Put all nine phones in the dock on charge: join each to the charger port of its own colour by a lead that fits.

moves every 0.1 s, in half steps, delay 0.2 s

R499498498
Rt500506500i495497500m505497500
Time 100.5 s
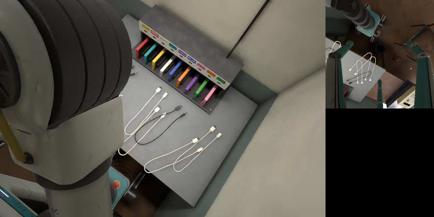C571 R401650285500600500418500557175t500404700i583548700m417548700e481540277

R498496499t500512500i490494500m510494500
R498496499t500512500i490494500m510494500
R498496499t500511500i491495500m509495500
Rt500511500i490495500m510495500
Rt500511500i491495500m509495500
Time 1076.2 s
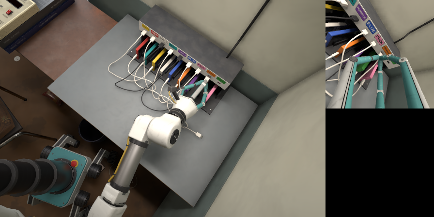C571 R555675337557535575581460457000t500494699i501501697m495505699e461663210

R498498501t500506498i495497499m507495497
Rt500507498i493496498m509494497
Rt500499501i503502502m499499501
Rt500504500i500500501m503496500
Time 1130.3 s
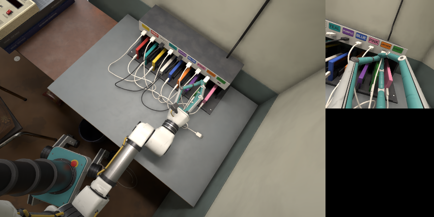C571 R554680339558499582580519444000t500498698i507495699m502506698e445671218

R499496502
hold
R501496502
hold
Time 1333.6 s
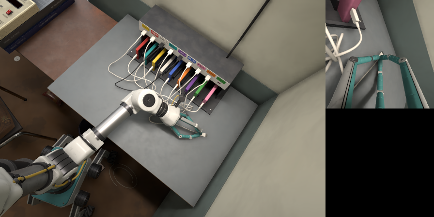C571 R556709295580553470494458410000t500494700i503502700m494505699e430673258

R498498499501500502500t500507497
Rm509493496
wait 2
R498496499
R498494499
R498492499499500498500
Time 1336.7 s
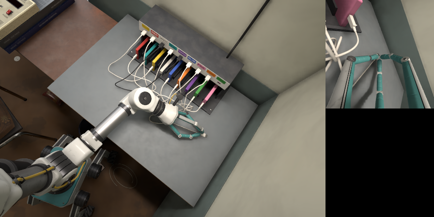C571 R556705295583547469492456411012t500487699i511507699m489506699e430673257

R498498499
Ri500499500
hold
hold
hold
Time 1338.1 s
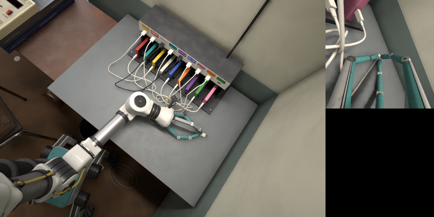C571 R556708295589534470489453413009t500489699i509505699m491506699e430674251

R499502498500500500500
Rm496499502
Rm495498502
Rm494498501
Rm494497501
hold
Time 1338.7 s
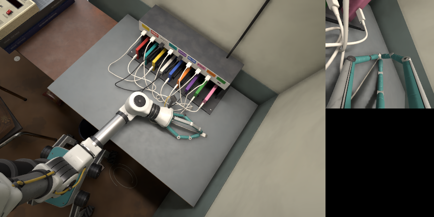C571 R556708295589533470488452413010t500488699i510506700m492507700e431674251

Rm493497501
hold
Rm493496501
Rt500502500i497498500m499495500
Rt500504500i496497500m503495500
R499504498i495497500
R499502498t500504500i495497500m503496500
Rt500504501i495498500m503495500
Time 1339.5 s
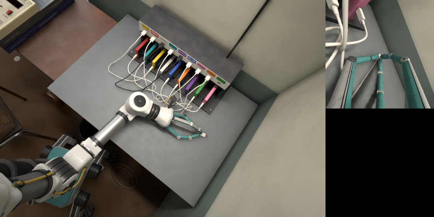C571 R556709295589533470488452413002t500492699i507503700m495505700e431674251

Rt500504500i494497499m504495499
Rt500505500i493496499m505495499
R499500498t500507499m505494499
hold
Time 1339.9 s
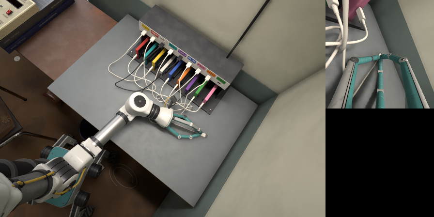C571 R556709295589533470488452413000t500494700i506503701m496505701e431674251

R499502498t500506498i491495496m506494497
Rt500510496i484492493m512490494
Rt500513495i481489491m516488492
Rm515488492
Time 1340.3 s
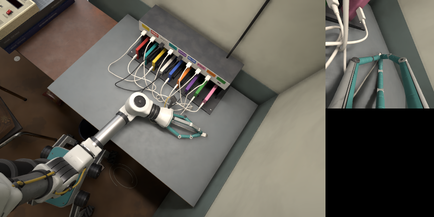C571 R556709295590533470488452413000t500496700i506503702m498505701e431674251

Rt500512495
hold
hold
R498496499501500504500t500510496i483491492m512489493
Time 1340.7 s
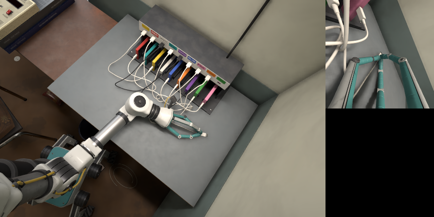C571 R556709295590533470488452413000t500497700i506502702m498505701e431674251

R499490498503500510500t500502498i492497495m503494496
R500484500505500517500t500493499i502502497m494500498e497498509
R502480499508500527500t500490500i505504498m490502499
R504478499513500536500
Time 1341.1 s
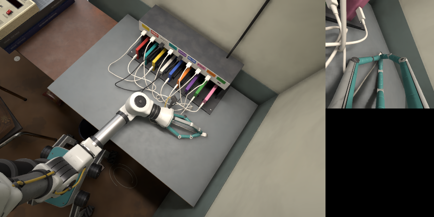C571 R556709295588537470490453412000t500495699i507503700m496504699e431674252

R505478496514500542500
R507482496515500545500
R507488496514500546500
R506492498511500538500
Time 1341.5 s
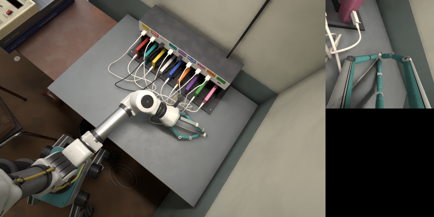C571 R557707295578556473499458409013t500487700i511506699m488506699e430673258

R504496501508500529500
R500496500507500517500
hold
R498496499501500504500
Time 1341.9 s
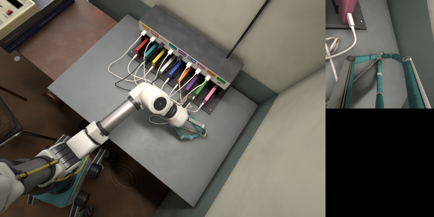C571 R557708295567571477506464407013t500487700i511506699m488506699e433671264

hold
hold
hold
R499498496502494499500t500501500i499500500m502500500
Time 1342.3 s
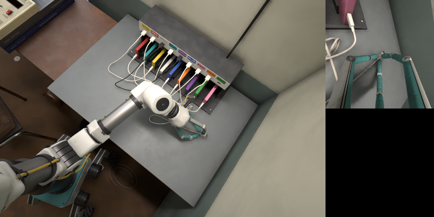C571 R557708295566572478507465407013t500487700i511506699m488506699e433671265

R501498496502490499500t500504499i496498499m504498499
R500500494t500501500i499500500m501500500
R499500496
R498502499
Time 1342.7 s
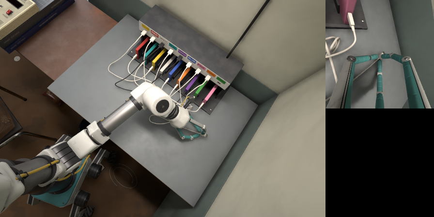C571 R557708295566572480510465407009t500489699i509505699m491505699e433672263

hold
R498500499
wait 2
Rt500504500i496498500m503498500
R498500499
Rt500504500i496497500m503498500
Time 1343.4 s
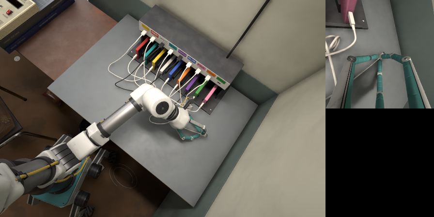C571 R557708295567572481511466407010t500489699i510506699m490506699e433672262

Rt500504500i496497500m503498500
Rt500499500m499500500
Rt500499500i496497500
Ri495497500m499500500
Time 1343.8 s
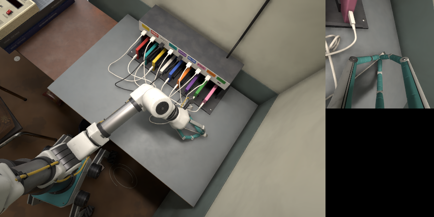C571 R557709295567572481511466407001t500493700i505503700m493505699e433672262

Rt500501500i498499499
R498498499500498500500t500505498i493496496m506497498
Rt500507497i491495495m509495496
R498498499t500507498
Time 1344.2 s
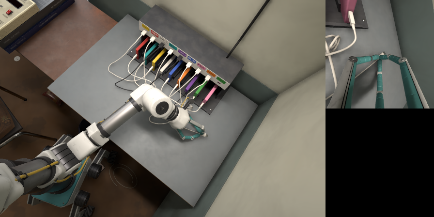C571 R557709295567572481511466407002t500492700i504503700m492505699e433672262

Rt500506498
Rm506496498
Rt500503500i501500500m501499501
R499500498t500503501
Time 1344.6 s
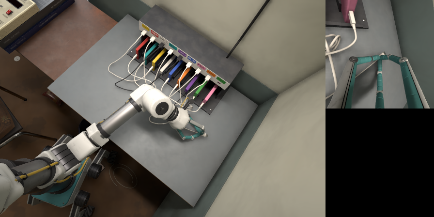C571 R557709295567572482512465407000t500494699i504503699m494504698e433672262

Rm502498501
Rt500505500m503497501
Rt500507499m504497500
Rm505496499
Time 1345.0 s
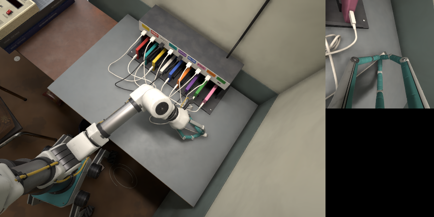C571 R557709295567572482512466407000t500495700i506504700m494504700e433672262

Rm506495499
Rt500505499
Rt500505498i498497499m504496498
Rt500509496i492494496m509493495
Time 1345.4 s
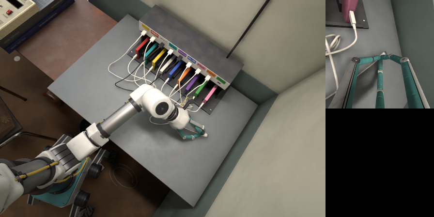C571 R557709295567572482512466407000t500497701i506505700m495505701e433672262

Rt500514494i487491494m514490492
Ri486491494m515489493
hold
hold
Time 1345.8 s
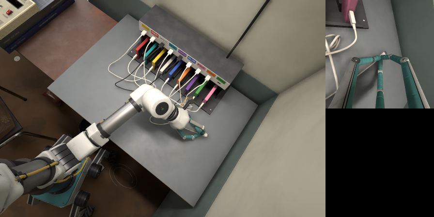C571 R557709295567572482512466407000t500498700i505505700m496504700e433672262

R499498498t500510496i489491495m512491494
R499496498t500502498i496496498m504495497
R498494499t500492499i504500499m496500498
R498492499499500498500t500489500i506502500m493503499
R496492499498500492500m492504500
R494492500495500485500
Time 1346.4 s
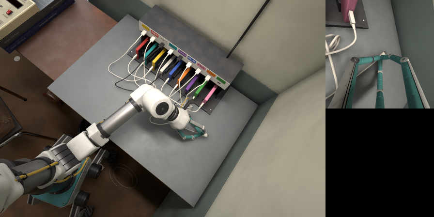C571 R557709295567572482512465407000t500496699i506505699m495503699e433672262

R492496500495500474500m499500500
R490498501493500471500
R492500502495500476500
R494498502
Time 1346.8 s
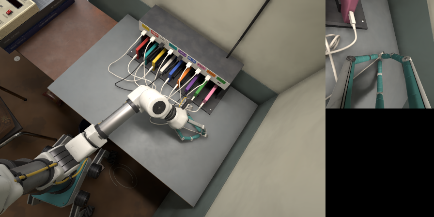C571 R557708295573566480508462408014t500487700i511507700m488507699e430673259

hold
hold
R498496499499500498500
hold
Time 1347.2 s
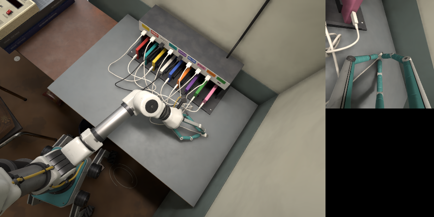C571 R557707295578559479505460408013t500487700i511507700m488507699e428673257

hold
hold
R500502500498504492500t500501500m501500500
R502506499496508487500t500502500i498499500m502499500
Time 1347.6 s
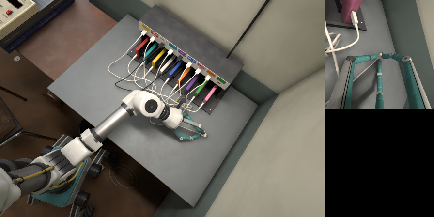C571 R557707295578559478505460409013t500487700i511507700m488507699e428673257

R502508501496506487500t500504499i496497499m503498499
R500506500497504490500t500508497i490494496m508495497
R499504498t500500501i500500501m500500501
Rt500497501i503502501
